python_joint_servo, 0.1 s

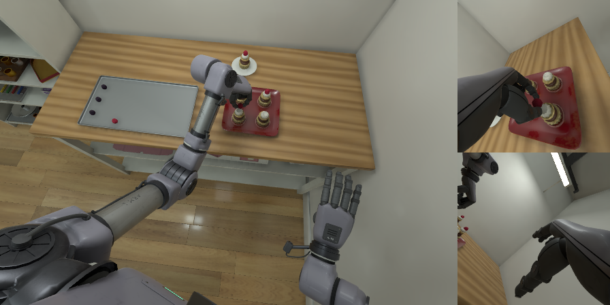R joints -29 20 141 162 12 -162, 416 -173 1003, 90 -3 -43, 42 30 86, 96, tips 15 -12 123, 26 105 124, 5 106 125, -16 106 122, -40 102 103. L joints 33 -2 89 21 -92 -32, 614 188 915, 0 -1 -100, -77 64 -1, 5, tips 15 -33 124, 22 -63 125, 5 -44 69, -12 -41 61, -27 -38 56. Torso joints 437. Base. Camera 210 26 1524, 32 17 -93, 46 -89 0
right.servo_j([-0.508, 0.349, 2.460, 2.829, 0.207, -2.827])
right.gripper.move(0.096)
right.move_thumb(0.015, -0.012, 0.123)
right.move_index(0.026, 0.105, 0.124)
right.move_middle(0.005, 0.106, 0.125)
right.move_ring(-0.016, 0.106, 0.122)
right.move_little(-0.040, 0.102, 0.103)
left.servo_j([0.580, -0.032, 1.561, 0.372, -1.611, -0.564])
left.gripper.move(0.005)
left.move_thumb(0.015, -0.033, 0.124)
left.move_index(0.022, -0.063, 0.125)
left.move_middle(0.005, -0.044, 0.069)
left.move_ring(-0.012, -0.041, 0.061)
left.move_little(-0.027, -0.038, 0.056)
torso.move(0.437)
base.move(0.000, 0.000, 0.000)

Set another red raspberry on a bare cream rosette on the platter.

left.servo_j([0.576, -0.027, 1.556, 0.377, -1.601, -0.567])
left.gripper.move(0.000)
left.move_thumb(0.016, -0.037, 0.124)
left.move_index(0.022, -0.059, 0.124)
left.move_ring(-0.011, -0.041, 0.061)
